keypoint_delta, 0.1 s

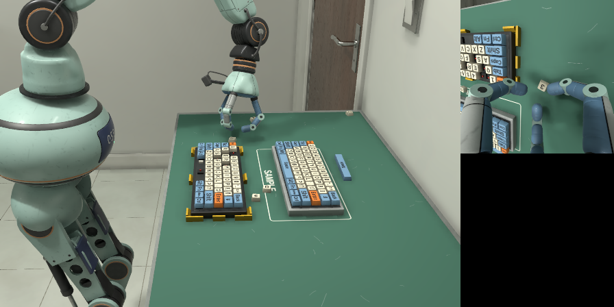R 8 500 1173, -16 92 -35, 40 39 83, 35, tips 0 -26 133, 23 13 133, -22 13 133. Base. Camera 540, 0 43 90, 100 0 0

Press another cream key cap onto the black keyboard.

R494490467511533570530501557i500500500m500500500 B500500500
